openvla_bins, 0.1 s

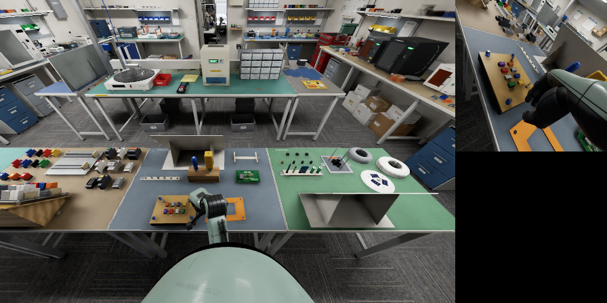R -138 280 742, -2 70 72, -58 -59 56, 21, tips 19 36 149, 30 76 151, 8 76 150, -14 49 80. Base. Head 0 45. Camera 811, 0 -71 -71

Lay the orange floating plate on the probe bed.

128 128 128 128 128 128 55 128 124 129 128 134 129 128 125 126 128 128 128 128 128 128 128 128
